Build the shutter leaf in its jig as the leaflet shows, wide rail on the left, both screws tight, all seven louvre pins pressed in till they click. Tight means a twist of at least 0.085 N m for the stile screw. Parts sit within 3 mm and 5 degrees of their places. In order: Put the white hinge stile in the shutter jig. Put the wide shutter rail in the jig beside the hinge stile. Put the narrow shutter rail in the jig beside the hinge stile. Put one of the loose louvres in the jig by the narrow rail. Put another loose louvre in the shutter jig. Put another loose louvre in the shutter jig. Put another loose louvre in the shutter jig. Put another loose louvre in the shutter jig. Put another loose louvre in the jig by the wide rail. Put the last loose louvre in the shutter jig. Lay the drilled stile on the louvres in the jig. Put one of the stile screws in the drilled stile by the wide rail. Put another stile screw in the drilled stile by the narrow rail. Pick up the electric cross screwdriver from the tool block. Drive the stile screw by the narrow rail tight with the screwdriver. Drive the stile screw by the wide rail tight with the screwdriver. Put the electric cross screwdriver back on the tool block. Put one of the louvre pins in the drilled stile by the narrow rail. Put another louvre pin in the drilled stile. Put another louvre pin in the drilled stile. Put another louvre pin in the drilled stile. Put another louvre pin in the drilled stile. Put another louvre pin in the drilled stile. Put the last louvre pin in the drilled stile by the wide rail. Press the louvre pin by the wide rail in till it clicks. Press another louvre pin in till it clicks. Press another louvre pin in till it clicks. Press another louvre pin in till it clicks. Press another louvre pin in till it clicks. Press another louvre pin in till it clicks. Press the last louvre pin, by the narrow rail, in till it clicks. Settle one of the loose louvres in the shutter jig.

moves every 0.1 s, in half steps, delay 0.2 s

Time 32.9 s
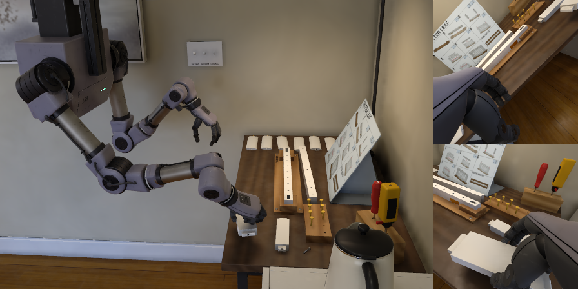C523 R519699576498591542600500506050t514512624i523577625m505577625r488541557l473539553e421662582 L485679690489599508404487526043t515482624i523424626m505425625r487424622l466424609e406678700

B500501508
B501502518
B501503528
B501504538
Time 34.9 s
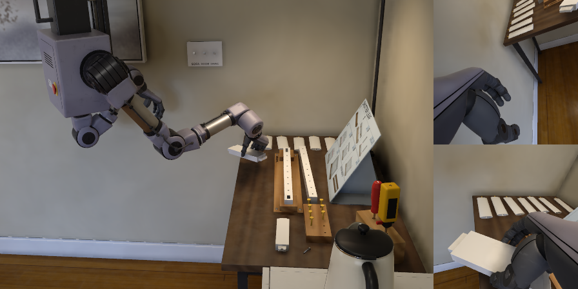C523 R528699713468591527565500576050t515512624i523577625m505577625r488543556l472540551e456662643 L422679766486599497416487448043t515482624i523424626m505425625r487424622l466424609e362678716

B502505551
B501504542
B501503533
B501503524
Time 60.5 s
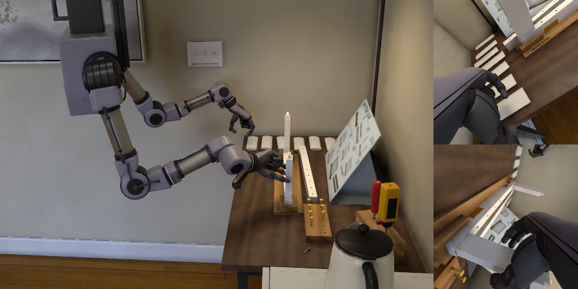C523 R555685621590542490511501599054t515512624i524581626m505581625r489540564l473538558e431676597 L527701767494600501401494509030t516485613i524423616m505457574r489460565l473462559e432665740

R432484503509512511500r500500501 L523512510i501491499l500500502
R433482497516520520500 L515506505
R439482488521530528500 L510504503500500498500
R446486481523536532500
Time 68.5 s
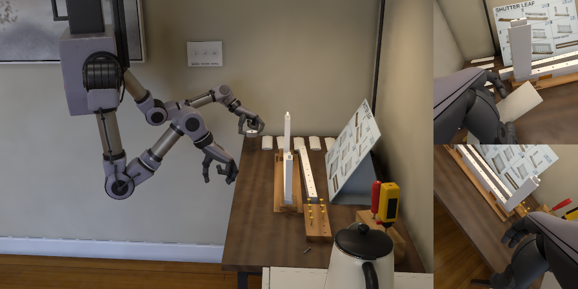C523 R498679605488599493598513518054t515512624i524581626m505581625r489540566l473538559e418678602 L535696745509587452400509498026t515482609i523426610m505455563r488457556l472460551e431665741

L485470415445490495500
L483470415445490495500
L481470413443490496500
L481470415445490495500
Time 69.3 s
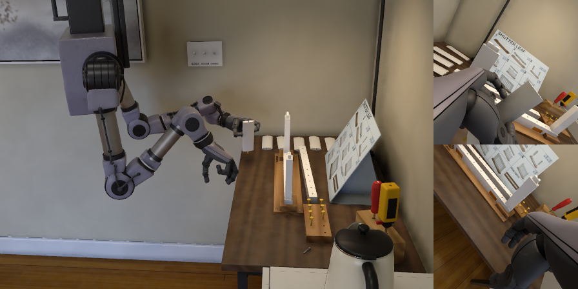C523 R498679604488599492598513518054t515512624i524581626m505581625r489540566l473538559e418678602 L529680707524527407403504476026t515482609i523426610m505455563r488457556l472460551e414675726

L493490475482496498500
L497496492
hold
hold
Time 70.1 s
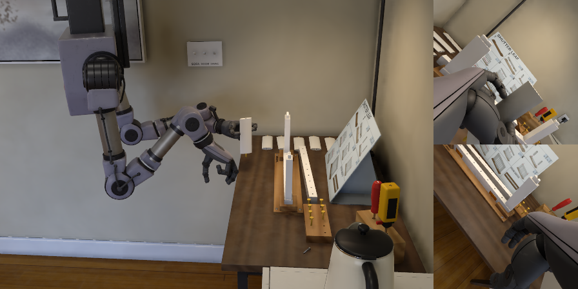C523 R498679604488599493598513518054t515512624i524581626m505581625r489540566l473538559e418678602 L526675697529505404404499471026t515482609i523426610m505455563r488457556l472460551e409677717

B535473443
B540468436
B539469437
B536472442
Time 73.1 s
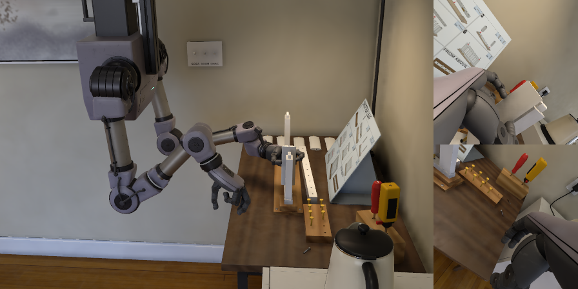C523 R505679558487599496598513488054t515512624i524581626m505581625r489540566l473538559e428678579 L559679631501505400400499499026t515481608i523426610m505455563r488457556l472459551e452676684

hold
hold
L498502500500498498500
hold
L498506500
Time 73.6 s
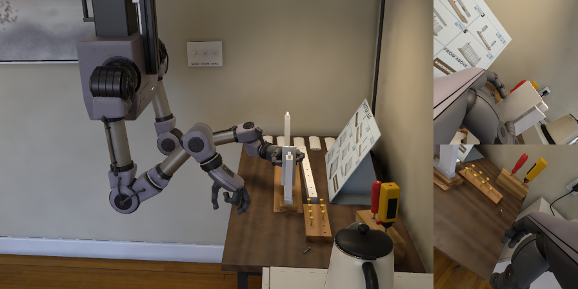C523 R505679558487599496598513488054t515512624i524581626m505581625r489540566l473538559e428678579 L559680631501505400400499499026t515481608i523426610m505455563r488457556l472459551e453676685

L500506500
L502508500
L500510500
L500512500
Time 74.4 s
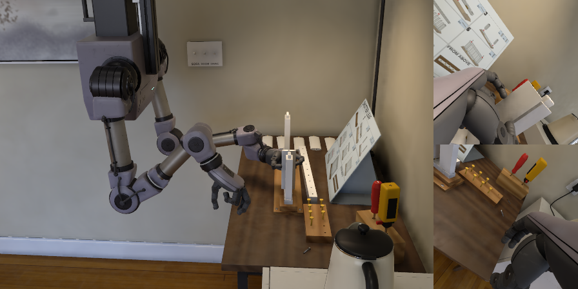C523 R505679558487599496598513488054t515512624i524581626m505581625r489540566l473538559e428678579 L559683631501505400400500499026t515481608i523426610m505455563r488457556l472459551e452677685

L500506500
hold
hold
Lt501495500i499507498
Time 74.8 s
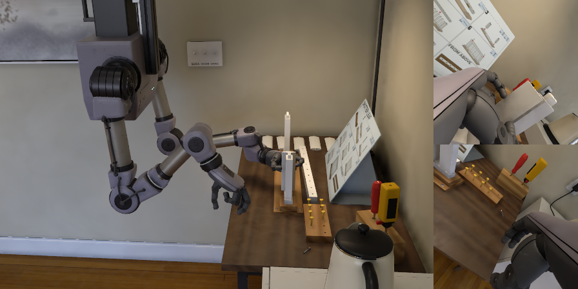C523 R505679558487599496598513488054t515512624i524581626m505581625r489540566l473538559e428678579 L559684631501505400400500499026t516481608i523426610m505455563r488457556l472459551e452677686

Lt501498500i500502500
Lt500501500i500499500
hold
Lt500501500i500499500
Lt500501500i500499500
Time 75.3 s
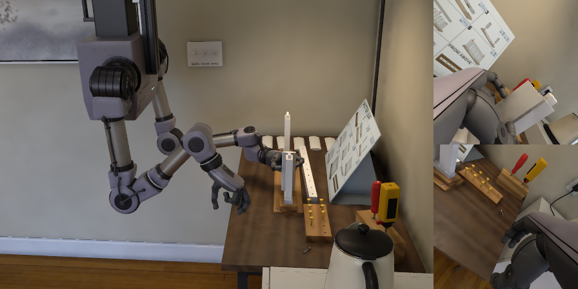C523 R505679558487599496598513488054t515512624i524581626m505581625r489540566l473538559e428678579 L559685631501505400400500499028t516482608i523425610m505455563r488457556l472459551e452677686

Lt500503501i500497501
Lt500506504i501495504m500501503r500501503l500501502
Lt500505504m500500506r500503506l501502505
Lm500500506r500503507l501502506
L500500504m500500506r500502506l500502506
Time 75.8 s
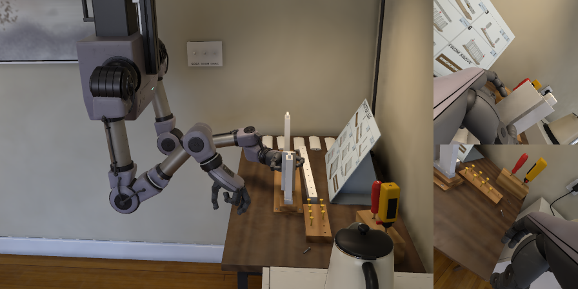C523 R505679558487599496598513488054t515512624i524581626m505581625r489540566l473538559e428678579 L559685631501505400400500499034t516487611i524420613m505456565r488457557l472460552e452677686

L502500520t500500501m500501505r500500504
L506500542r500500503
L510494563504500500500m500500502l500500501
L514486579508502497500m500500501l500500501
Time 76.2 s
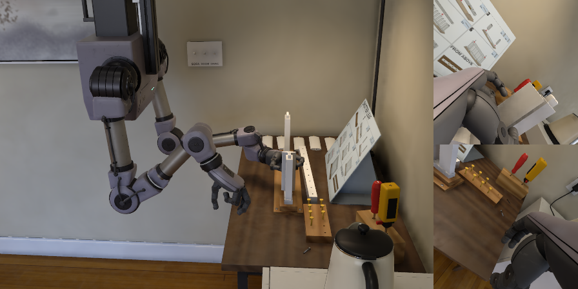C523 R505679558487599496598513488054t515512624i524581626m505581625r489540566l473538559e428678579 L559685634501505400400500499036t515489613i524419614m505457572r489460565l473462558e453677687

L517468591518508494500
L520450599527512491500
L524436602533512491500
L524430604535512490500
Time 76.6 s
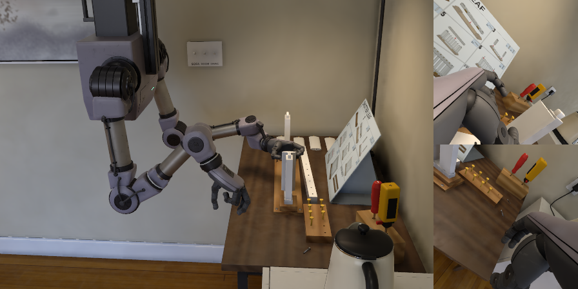C523 R505679558487599496598513488054t515512624i524581626m505581625r489540566l473538559e428678579 L562680651498514401400503502036t515488613i524419614m505457574r489460566l473462559e456676702

L522430604535512492500
L518434603536510494500
L517438607538506494500
L515448609538502496500
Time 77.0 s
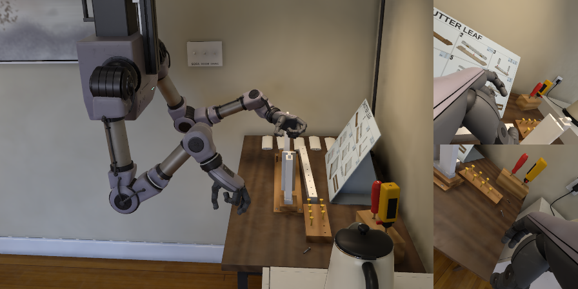C523 R505679558487599496598513488054t515512624i524581626m505581625r489540566l473538559e428678579 L567667674491540409401507512036t515488613i524419614m505457574r489460566l473462559e465668724

L513460613538500496500
L512472619538498496500
L510488620536496498500
L506502620536494498500
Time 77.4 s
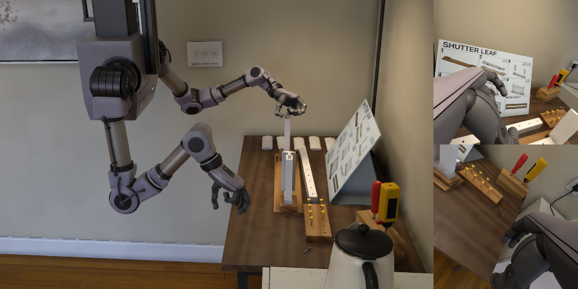C523 R505679558487599496598513488054t515512624i524581626m505581625r489540566l473538559e428678579 L570657698492564423401506515036t515488613i524419614m505457574r489460566l473462559e471655743

L502520618536494498500
L497536611536494498500
L490552605536494498500
L484566600536496496500
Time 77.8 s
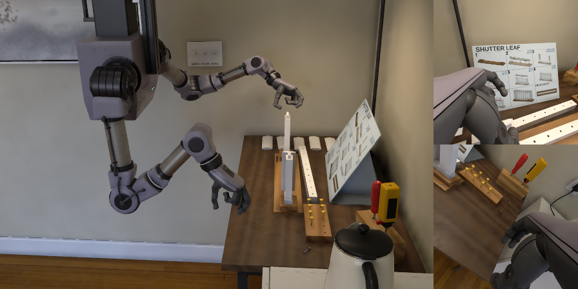C523 R505679558487599496598513488054t515512624i524581626m505581625r489540566l473538559e428678579 L571660724495582442401503513036t515488613i524419614m505457574r489460566l473462559e470643756

L477576589534498499500
L472584581532498499500
L469590575532498499500
L465592570532500499500
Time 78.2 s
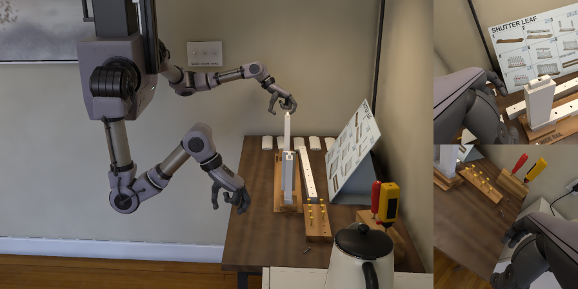C523 R505679558487599496598513488054t515512624i524581626m505581625r489540566l473538559e428678579 L567674746498594465401502511036t515488613i524419614m505457574r489460566l473462559e464640761

L462590566532502499500
L464584560528502497500
L469570549522502498500
L476554541518502498500
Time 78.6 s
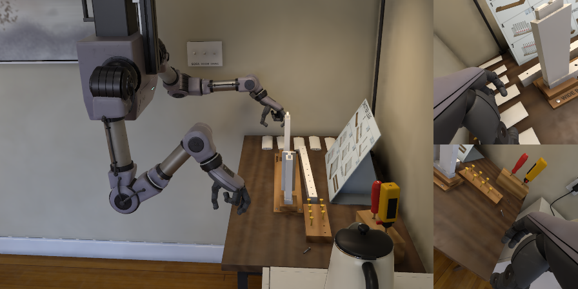C523 R505679558487599496598513488054t515512624i524581626m505581625r489540566l473538559e428678579 L560694761499599487401500512036t515488613i524419614m505457574r489460566l473462559e456642762

L483538530514502499500
L490522517508500499500
L493514511504500500500
L497508506504500500500
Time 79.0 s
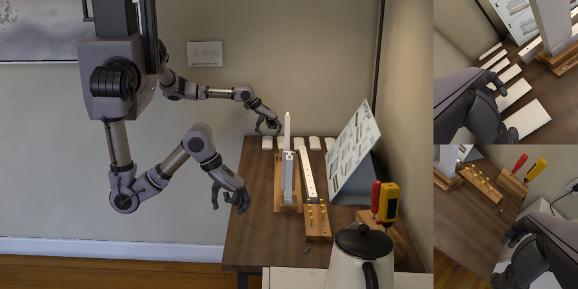C523 R505679558487599496598513488054t515512624i524581626m505581625r489540566l473538559e428678579 L555704770500600498401500513036t515488613i524419614m505457574r489460566l473462559e452644761

hold
L500502500
hold
hold
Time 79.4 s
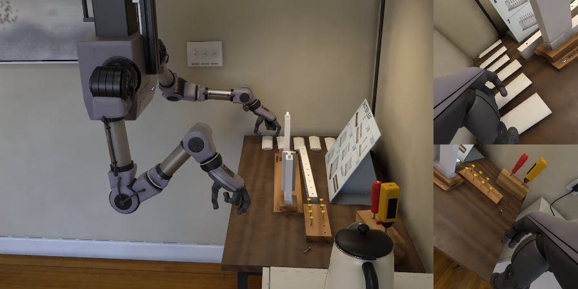C523 R505679558487599496598513488054t515512624i524581626m505581625r489540566l473538559e428678579 L554706771500600500401500513036t515488613i524419614m505457574r489460566l473462559e451645761

L500512500500498500500
L502526500498496500500
L502536500
L500538500500498500500
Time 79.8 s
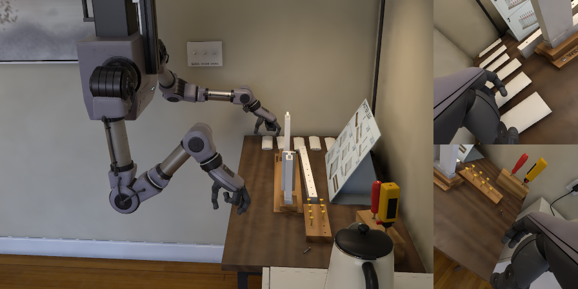C523 R505679558487599496598513488054t515512624i524581626m505581625r489540566l473538559e428678579 L554708771500600500401500512036t515488613i524419614m505457574r489460566l473462559e451646760

L500534500
L500530500
L500524500
L500516500
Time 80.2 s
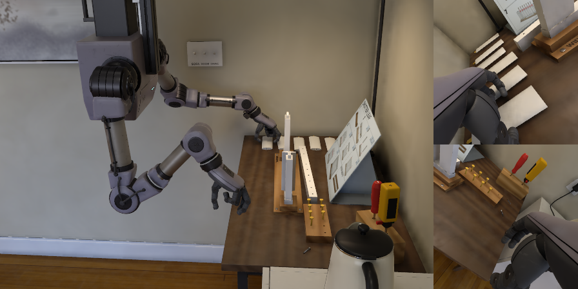C523 R505679558487599496598513488054t515512624i524581626m505581625r489540566l473538559e428678579 L555715771500600499401500511036t515488613i524419614m505457574r489460566l473462559e453650756

L500508500
hold
hold
L500510498t500496496i500504496
L500512498t500494496i500505496
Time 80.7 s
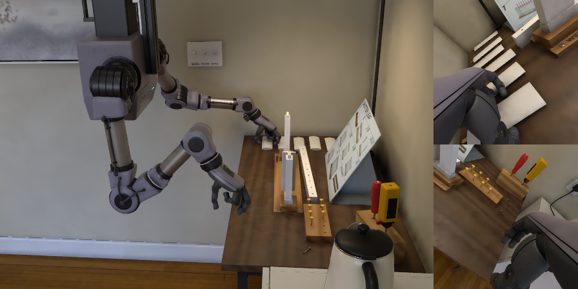C523 R505679558487599496598513488054t515512624i524581626m505581625r489540566l473538559e428678579 L555717771500600500401500511036t516489613i524419614m505457574r489460566l473462559e454652754

L498514498i500505497
L498510500t500496499i500504499
Lt499497500i500501500
Lt500494499i500504499m500500499r500500499l500500499
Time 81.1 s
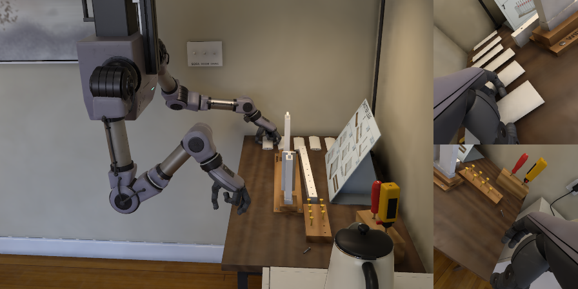C523 R505679558487599496598513488054t515512624i524581626m505581625r489540566l473538559e428678579 L555719771500600500401500511029t516484609i524423610m505457574r489460566l473462559e455653753

L496508500t500491499i500506499m500500497r500500497l500500497
L496506498t500490498i499508498
L496498498m500500497r500500497
L496486498m500500497r500500497l500500498
L498472500t501492499m500500497l500500498
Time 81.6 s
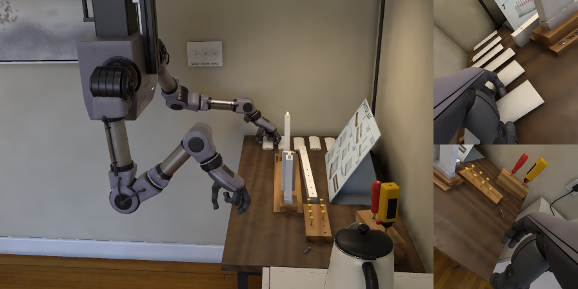C523 R505679558487599496598513488054t515512624i524581626m505581625r489540566l473538559e428678579 L555719771500600500401500511027t516482608i524424609m505457571r489460563l473462557e455653753

L500462502m500500497r500500497l500500498
L502456502m500500497r500499497l500499498
L500456500
L500460500m500500497r500499498l500499498
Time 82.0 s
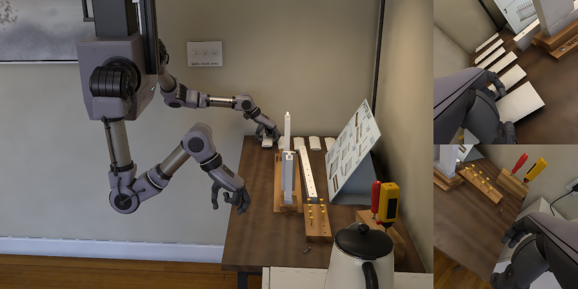C523 R505679558487599496598513488054t515512624i524581626m505581625r489540566l473538559e428678579 L555714771500600500401500511026t515481608i524425609m505457568r489460560l473462555e453650756

L500466500
L500480500
Lt502492498m500499498r500499499l500499499
L500500498
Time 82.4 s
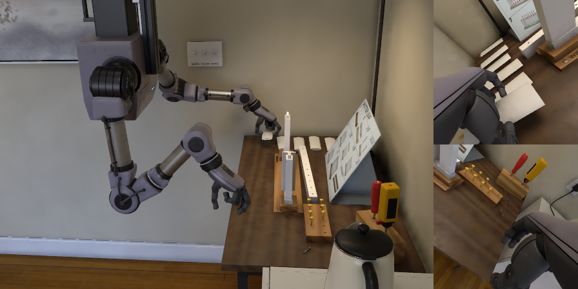C523 R505679558487599496598513488054t515512624i524581626m505581625r489540566l473538559e428678579 L555705771500600500401500511026t515481609i523425609m505457564r488459557l473461552e451645761

hold
hold
hold
L515480488494498499500
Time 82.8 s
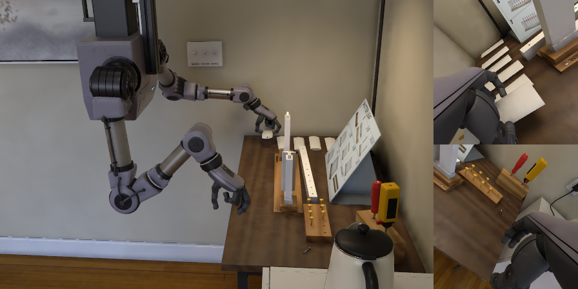C523 R505679558487599496598513488054t515512624i524581626m505581625r489540566l473538559e428678579 L555704771500600500401500511026t515481609i524425609m505456563r488458556l472460552e451644761

L532456477485496495500
L549432467479496494500
L553422463477496494500
L558410458473494491500
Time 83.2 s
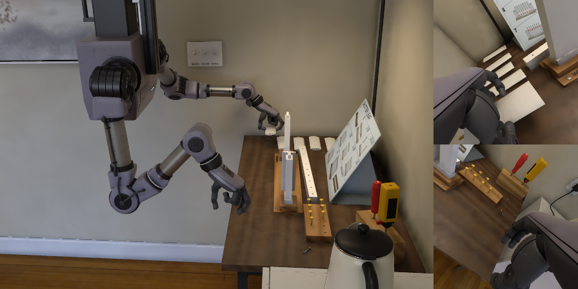C523 R505679558487599496598513488054t515512624i524581626m505581625r489540566l473538559e428678579 L559698767502600493400503509026t515481609i524425609m505456562r488458556l472460552e453644762

L560406456469494489500
L559402448467496487500
L556406440467498487500
L547416427465500487500
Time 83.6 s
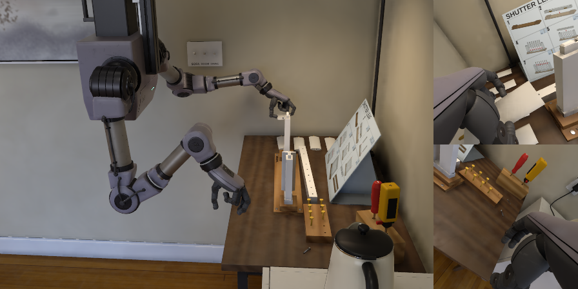C523 R505679558487599496598513488054t515512624i524581626m505581625r489540566l473538559e428678579 L572679757510596473401511504026t515481609i524425609m505456562r488458556l472460552e461641761

L538424414463502488500
L526438401463506492500
L517450390461510494500
L506464383461512496500
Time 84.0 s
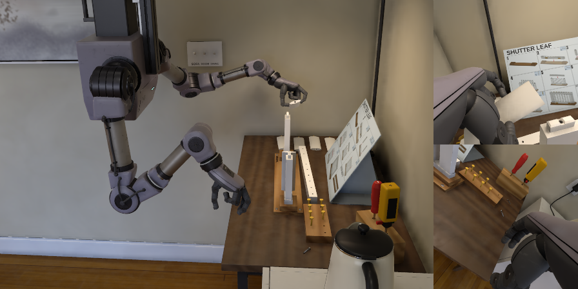C523 R505679558487599496598513488054t515512624i524581626m505581625r489540566l473538559e428678579 L581661740517584449402520500026t515481609i524425609m505456562r488458556l472460552e469641758

L494476380462512498500
L484490379464514500500
L478500380464514504500
L470512378463514508500
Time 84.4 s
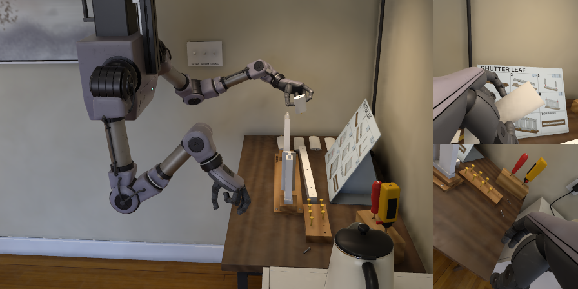C523 R505679558487599496598513488054t515512624i524581626m505581625r489540566l473538559e428678579 L582653714514567427403523503026t515481609i524425609m505456562r488458556l472460552e472647751

L464522383461514510500
L461532387461514512500
L459544392461512516500
L459556390462512520500
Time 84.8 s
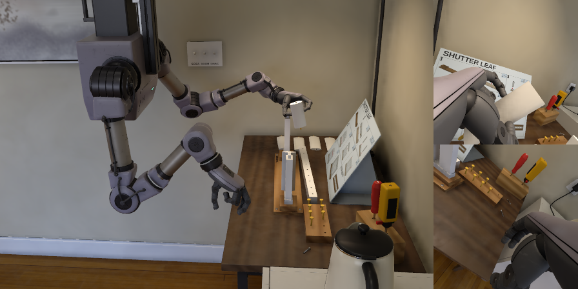C523 R505679558487599496598513488054t515512624i524581626m505581625r489540566l473538559e428678580 L575656688502544410402518507026t515481609i524425609m505456562r488458556l472460552e471657740

L459562396462514522500
L466564401462514522500
L473562408466514521500
L478554418476512519500
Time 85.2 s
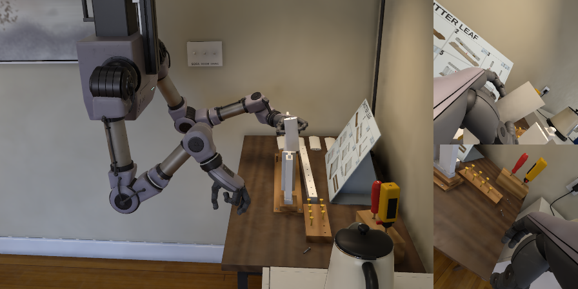C523 R505679558487599496598513488054t515512624i524581626m505581625r489540566l473538559e428678580 L565666664488516402401507513026t515481609i524425609m505456562r488458556l472460552e466668723

L485540433485510514500
L491526453493506507500t503492498m500499500r500499499l500499499
L497516470
L498510482
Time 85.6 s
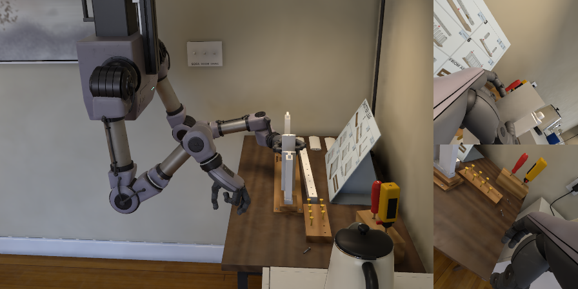C523 R505679558487599496598513488054t515512624i524581626m505581625r489540566l473538559e428678580 L561676648480497402402497520026t515481609i524425609m505456562r488458556l472460551e465673708

L499506490
hold
hold
hold
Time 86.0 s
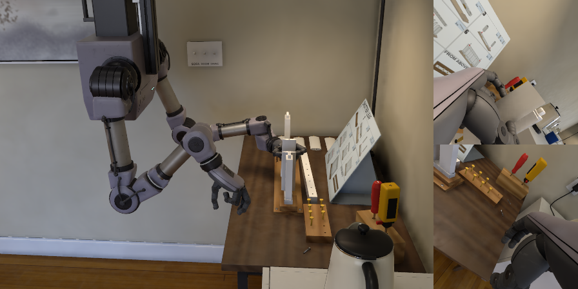C523 R505679558487599496598513488054t515512624i524581626m505581625r489540566l473538559e428678579 L560678644479497402402497521027t517481609i524425609m505455562r488457555l472459551e465673703

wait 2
L502502500498500498500
L502502498496500496500
L502502498496502496500
L500502498496502498500
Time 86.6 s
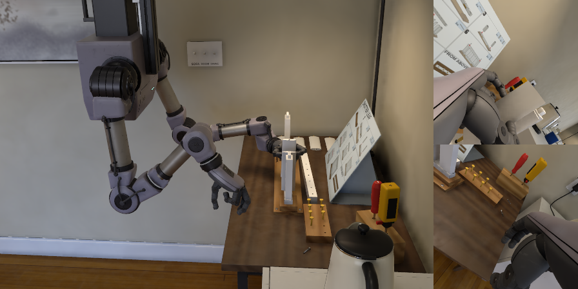C523 R505679558487599496598513488054t515512624i524581626m505581625r489540566l473538559e428678579 L561678644479496402402498521027t517481609i524425609m505455562r488457555l472459551e465673703

L500506500
L500508500
L500506500
hold
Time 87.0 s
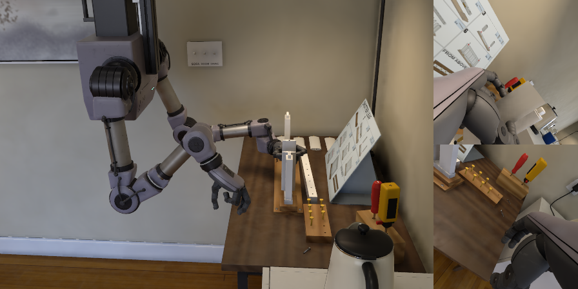C523 R505679558487599496598513488054t515512624i524581626m505581625r489540566l473538559e428678579 L561679644479494403402500522027t517481609i524425609m505455562r488457555l472459551e466673703

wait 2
L498502500500500498500
L498504500
L500506502
L500506500
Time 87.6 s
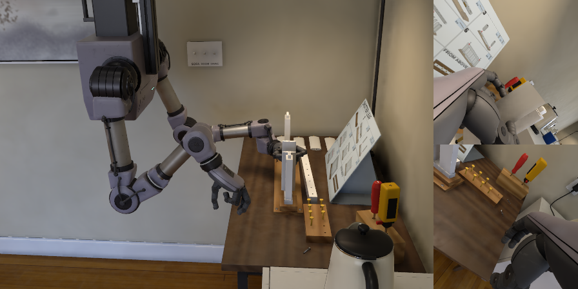C523 R505679558487599496598513488054t515512624i524581626m505581625r489540566l473538559e428678579 L561680644478494402402501522027t517481609i524425609m505455562r488457555l472459551e466673703

L500508500
L500510500
L500512500
L500510500t500492498
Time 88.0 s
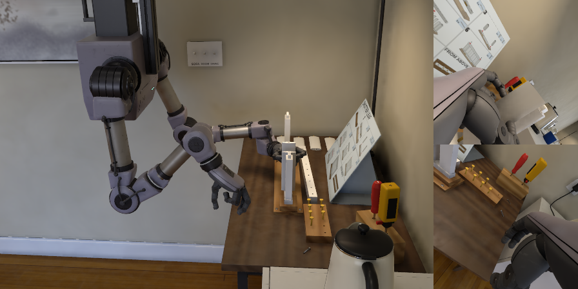C523 R505679558487599496598513488054t515512624i524581626m505581625r489540566l473538559e428678579 L560681644478494403402501522027t517481609i524425609m505455562r488457555l472459551e467673703

L500510500
L500508500
L502508500
hold
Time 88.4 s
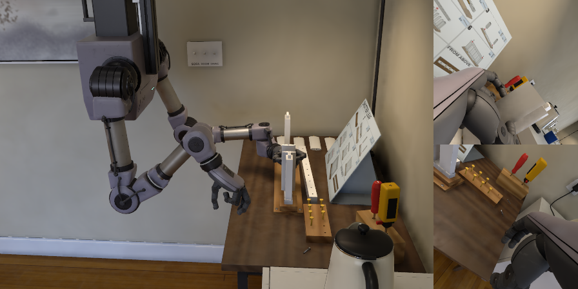C523 R505679558487599496598513488054t515512624i524581626m505581625r489540566l473538559e428678579 L560683644478494403402501522027t516481609i524425609m505455562r488457555l472459551e467673703

L500502500
hold
hold
hold
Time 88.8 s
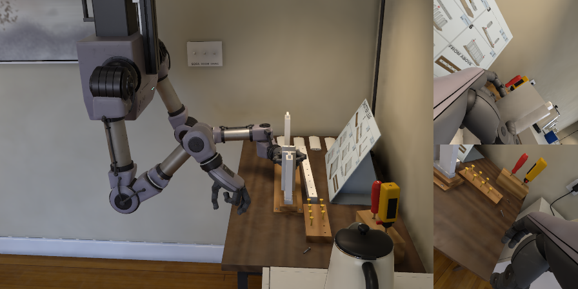C523 R505679558487599496598513488054t515512624i524581626m505581625r489540566l473538559e428678579 L561684644478494403402501522027t517481609i524425609m505455562r488457555l472459551e467673703

L500502500t500496499i500504499
Lt499500500i500501500
Lt500501500i500499500
hold
Lt500501500i500499500
Li500499501
Lt500506504i500495506m500500501r500500501
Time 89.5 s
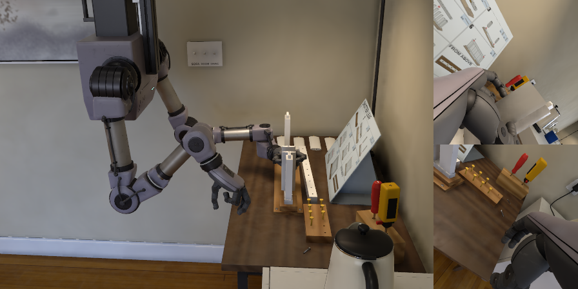C523 R505679558487599496598513488054t515512624i524581626m505581625r489540566l473538559e428678579 L561685644478495402402501522029t517483609i524424609m505455562r488457555l472459551e467673703

Lt499505504m500501505r500502505l500501504
Li500498503m500501506r500501505
Lm500500506r500501505l500501504
L501500512m500500506r500501505l500501504
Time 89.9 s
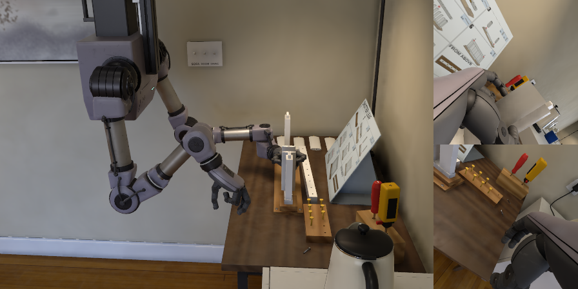C523 R505679558487599496598513488054t515512624i524581626m505581625r489540566l473538559e428678579 L561685644478494403402501522036t516488612i524419615m505455565r488458558l472460553e467673703

L503500532m500501505r500501505l500501504
L508498556504498498500m500501504r500501504l500501504
L511492571512496495500l500501502
L513486571525494491500
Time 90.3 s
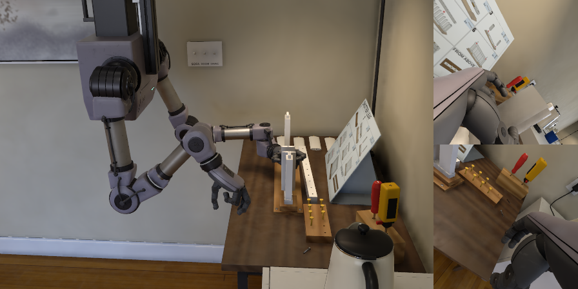C523 R505679558487599496598513488054t515512624i524581626m505581625r489540566l473538559e428678579 L561685648479495402402501521035t516488613i524419615m505456573r489459565l473461558e468672705

L514476561541488486500
L517468547548484479500
L522462540552484475500
L530458541552484473500
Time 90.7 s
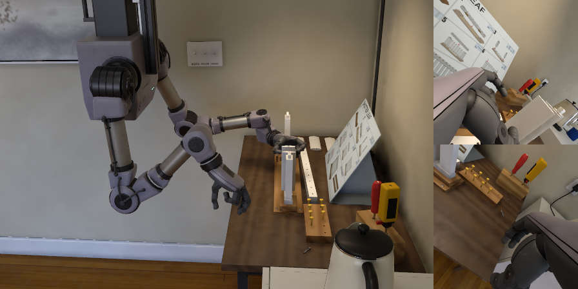C523 R505679558487599496598513488054t515512624i524581626m505581625r489540566l473538559e428678579 L564682662486519403401505515035t516488613i524419615m505456574r489460566l473462559e466671716

L541452544551480471500
L550452553550480473500
L561452568550480477500
L569460584545480483500
